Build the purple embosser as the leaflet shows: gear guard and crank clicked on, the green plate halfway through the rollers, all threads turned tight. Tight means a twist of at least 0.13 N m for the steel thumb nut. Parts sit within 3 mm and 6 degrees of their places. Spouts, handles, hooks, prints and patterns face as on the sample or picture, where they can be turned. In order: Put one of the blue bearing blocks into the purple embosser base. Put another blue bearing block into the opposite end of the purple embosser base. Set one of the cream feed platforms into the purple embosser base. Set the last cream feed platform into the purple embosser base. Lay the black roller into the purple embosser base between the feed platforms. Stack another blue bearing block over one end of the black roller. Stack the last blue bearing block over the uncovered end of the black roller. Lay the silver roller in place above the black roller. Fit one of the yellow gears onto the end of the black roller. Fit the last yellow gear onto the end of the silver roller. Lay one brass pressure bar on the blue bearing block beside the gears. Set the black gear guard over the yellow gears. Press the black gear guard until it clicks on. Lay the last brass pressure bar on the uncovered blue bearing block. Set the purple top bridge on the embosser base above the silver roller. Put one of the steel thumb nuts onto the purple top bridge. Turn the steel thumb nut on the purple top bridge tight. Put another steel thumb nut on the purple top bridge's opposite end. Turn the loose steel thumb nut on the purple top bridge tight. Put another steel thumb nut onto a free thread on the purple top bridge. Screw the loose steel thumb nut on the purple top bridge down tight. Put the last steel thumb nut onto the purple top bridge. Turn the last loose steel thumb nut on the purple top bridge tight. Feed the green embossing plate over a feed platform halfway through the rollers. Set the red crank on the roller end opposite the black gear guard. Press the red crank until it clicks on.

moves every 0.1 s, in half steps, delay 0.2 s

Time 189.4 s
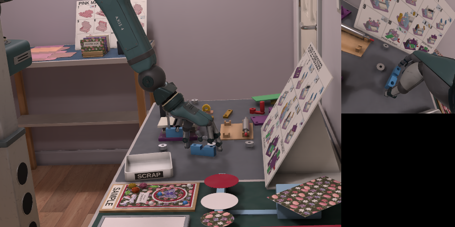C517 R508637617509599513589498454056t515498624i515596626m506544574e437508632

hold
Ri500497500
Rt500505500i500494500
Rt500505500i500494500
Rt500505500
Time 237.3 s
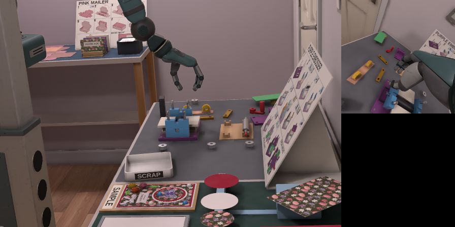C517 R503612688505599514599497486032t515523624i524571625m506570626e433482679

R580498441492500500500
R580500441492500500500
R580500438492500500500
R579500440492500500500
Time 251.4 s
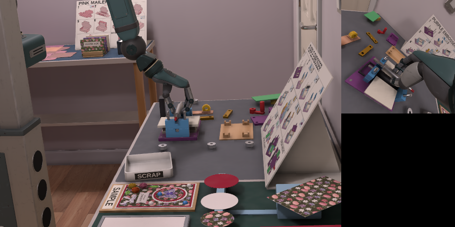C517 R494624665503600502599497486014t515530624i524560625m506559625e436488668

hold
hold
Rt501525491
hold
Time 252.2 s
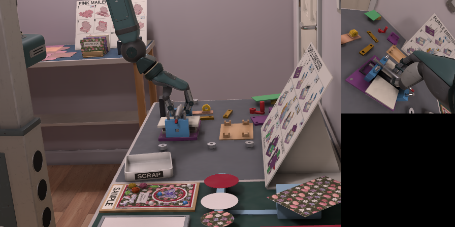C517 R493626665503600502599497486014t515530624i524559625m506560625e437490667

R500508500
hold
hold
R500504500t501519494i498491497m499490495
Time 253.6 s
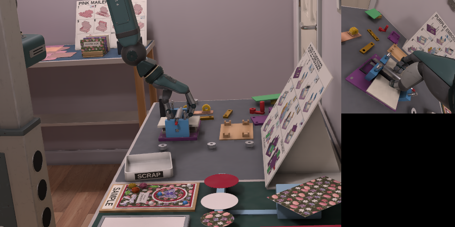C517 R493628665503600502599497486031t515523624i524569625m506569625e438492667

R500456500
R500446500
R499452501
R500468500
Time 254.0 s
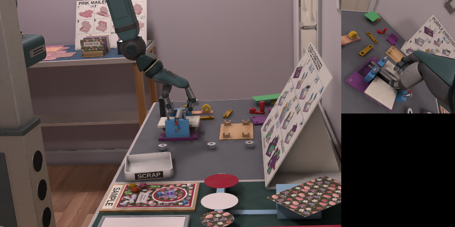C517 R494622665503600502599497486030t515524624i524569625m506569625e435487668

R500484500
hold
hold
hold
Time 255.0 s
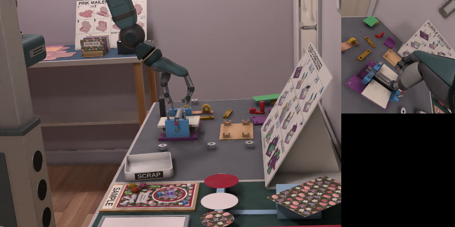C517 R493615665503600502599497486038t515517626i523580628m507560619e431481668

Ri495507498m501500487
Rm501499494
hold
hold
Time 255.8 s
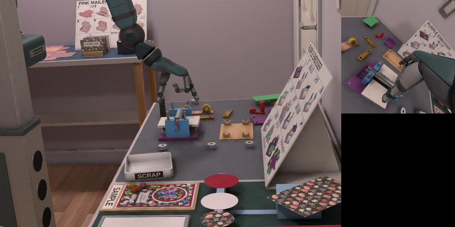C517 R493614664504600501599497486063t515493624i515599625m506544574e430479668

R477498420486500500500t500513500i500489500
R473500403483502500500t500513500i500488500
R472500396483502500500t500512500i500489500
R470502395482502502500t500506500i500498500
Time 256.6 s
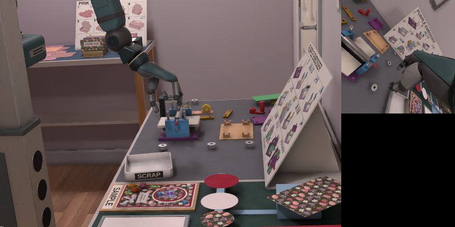C517 R483613629502598480599495485025t515519624i515575625m506544574e425479650

R478502430486502503500t501520496i502481495m500500497
R485500452492500503500t500501500i500501500m500501500
R492500476m500500501
hold
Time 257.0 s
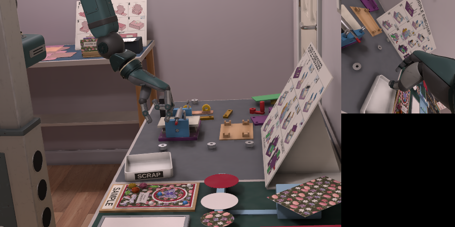C517 R478613611499595470599496485007t516530622i516561623m506543572e422481643

hold
hold
B502500500
B508500500
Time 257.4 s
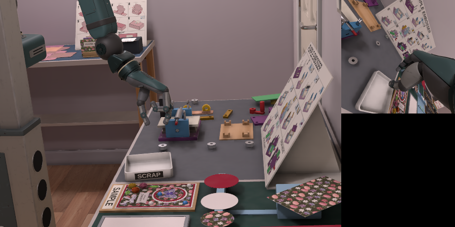C517 R478613609499595468599496485021t515522624i515572625m506543574e422481642

R500500500 B518500500
B528500500
B536500500
B544500500
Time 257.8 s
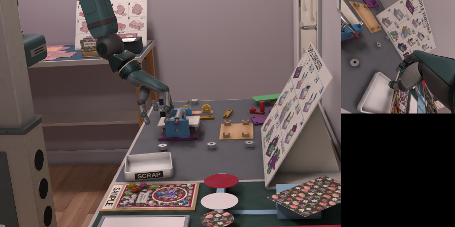C517 R478613612499595469599496485021t515521624i515572625m506543574e423481646

B551500500
B557500499
B562500499
B566500500
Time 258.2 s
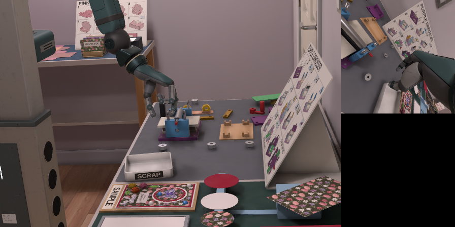C517 R483613634499595469599496485021t515521624i515572625m506543574e428481670

B569500500
B569500500
B569500500
B568500500
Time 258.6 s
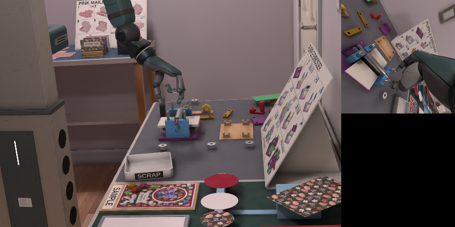C517 R488613658499595468599496485021t515521624i515572625m506543574e433481691

B565500500
B560500500
B555500500
B549500500
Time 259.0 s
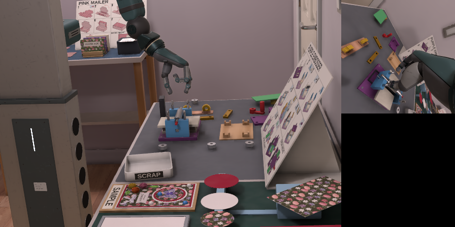C517 R495613690499595468599496485021t515521624i515572625m506543574e441481726

B542500500
B533500500
B524500500
B515500500
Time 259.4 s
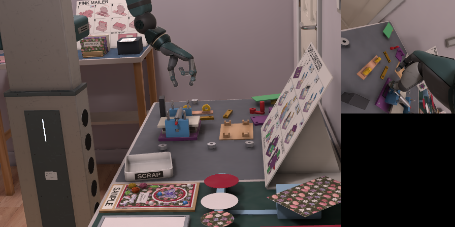C517 R500613710499595468599496485021t515521624i515572625m506543574e445481744

hold
hold
hold
hold
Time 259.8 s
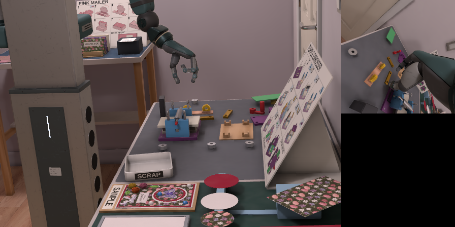C517 R501613715499595468599496485021t515521624i515572625m506543574e446481748

hold
hold
hold
R500516500
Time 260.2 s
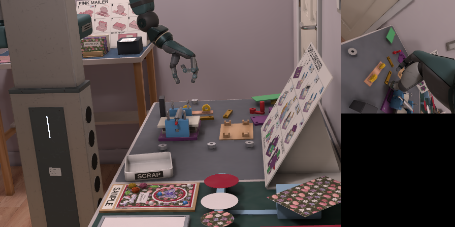C517 R501613715499595468599496485021t515521624i515572625m506543574e446481748

R502534504
R502556507
R500570506
R500560506
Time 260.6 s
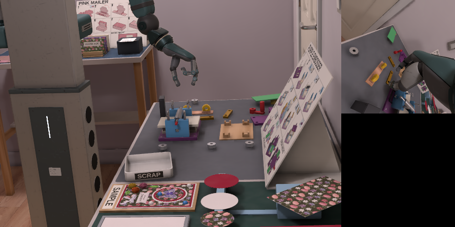C517 R501618715499595469599496485021t515521624i515572625m506543574e449486746

R502540504
R500518503
hold
hold
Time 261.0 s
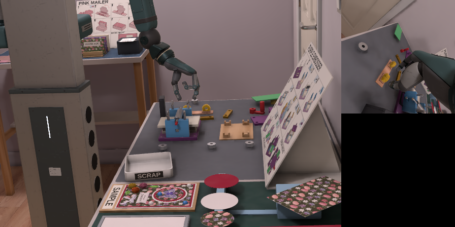C517 R501629716499595469599496485021t515521624i515572625m506543574e453493744

hold
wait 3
R499510501
R497520503499498501500
R499528501497496500500
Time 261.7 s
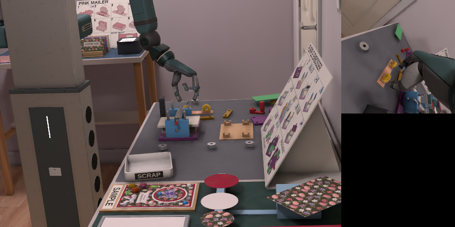C517 R501630717499595469599496485021t515521624i515572625m506543574e454495744

R499534501
R499530501
R499520501
R500510500
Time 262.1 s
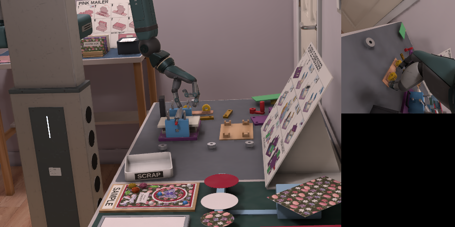C517 R501636717499595468599496487021t515521624i515572625m506543574e456499743

hold
R500500500
hold
hold
Rt500505500i500495500
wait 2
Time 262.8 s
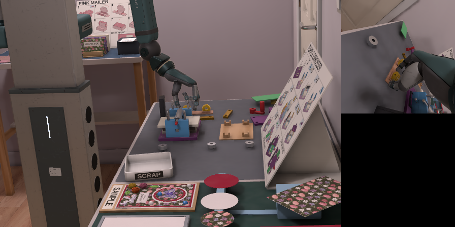C517 R501638717500595468599496487021t515521624i515572625m506543574e457502743

Rt500504500i500495500
Ri500495500
Rt500503500i500495500
Rt500499500i500499500
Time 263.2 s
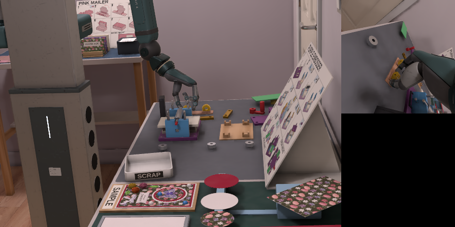C517 R501638717500595468599496487013t515527624i515566625m506543574e457502743

Rt500504499i500496499
Rt501508498i501492497m500500497
Rt501512497i502489496
Rm500500497
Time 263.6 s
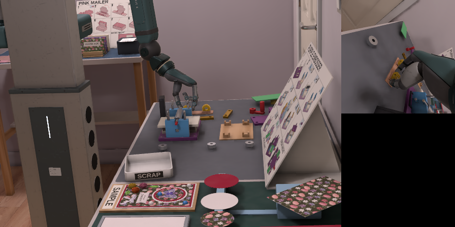C517 R501638717500595468599496487012t515527624i515565626m506543574e457502743

Rm500500497
Ri501490498m500500497
Rm500500497
Rm500500497
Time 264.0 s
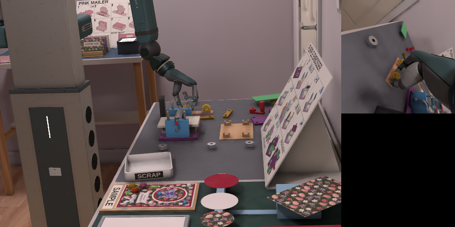C517 R501638717500595468599496487010t515528624i516563625m507544570e457502743

R500492500
R500476500m500500497
R500460500499498501500
R500446500m500500497
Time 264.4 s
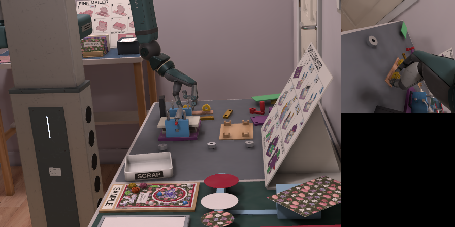C517 R501637717500595467599496487010t515528624i516563625m507544567e456500743

R506444497500498506500
R513454493500494511500
R522462485501488520500m500501499
R531460479501484525500
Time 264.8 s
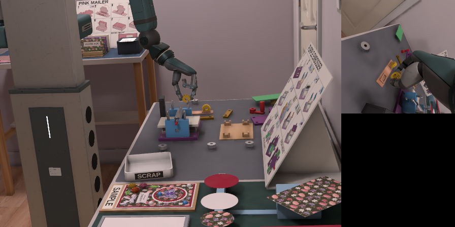C517 R501626716497594467599499489010t515528624i516563625m507544563e452490746

R533456479501482528500
R532456481502482527500
R526464484502486521500
R518474490502490516500
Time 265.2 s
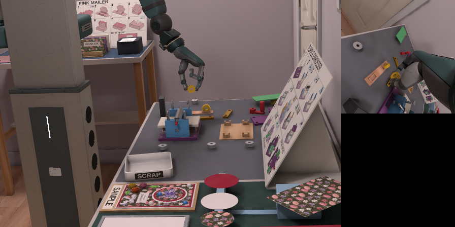C517 R507618713486593466599515499010t515528624i516563625m507545563e450486747

R508484494500494508500
hold
hold
hold
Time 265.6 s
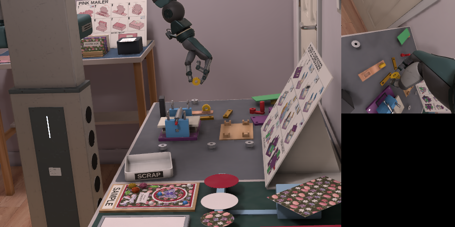C517 R510612710478591466596527508010t515528624i516563625m507545563e449485748

hold
R500500500 B500500499
B501500489
B503500472
B505500454
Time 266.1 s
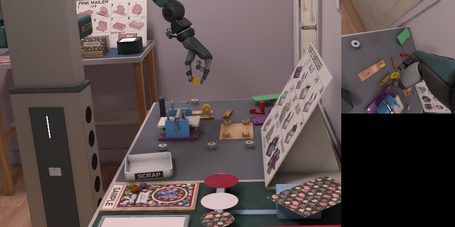C517 R510612710477591466596527508010t515528624i516563625m507545563e449485748

R500500500 B507500445
B507500445
R500500500 B505500454
B503500471
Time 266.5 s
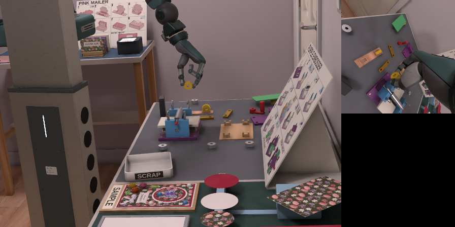C517 R500612693472591470596527492010t515528624i516563625m507545563e446485741

hold
R501500501
hold
hold
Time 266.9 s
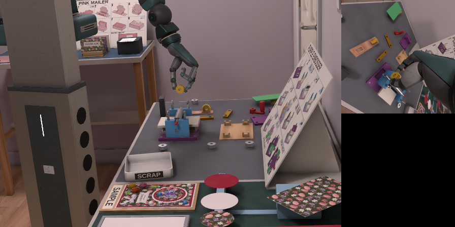C517 R497612688471591472596527487010t515528624i516563625m507545563e444485738

hold
R500512500
R500528500
R500550500
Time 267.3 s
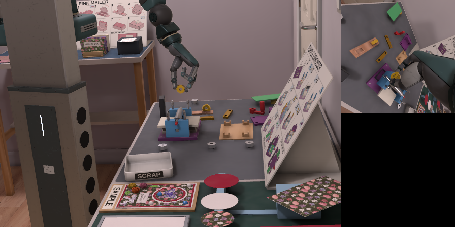C517 R497612688471591471596526488010t515528624i516563625m507545563e445485738

R500566500
R503572500
R501570501
R500554500499498499500
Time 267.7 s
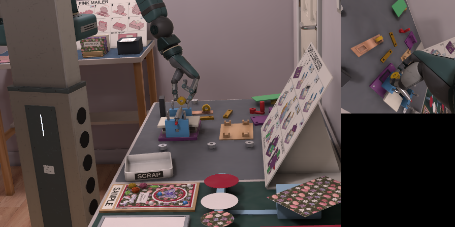C517 R497626688471591472596527488010t515528624i516563625m507545563e449495734

R500534500
R501514501
R500504503500500500500
hold
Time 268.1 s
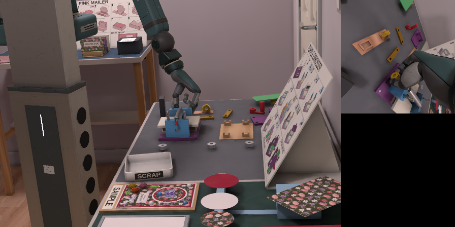C517 R497634688471591471596526488010t515528624i516563625m507545563e451501732

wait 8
R498500496499498501500
R498500493
R498500490499498501500
R498500490
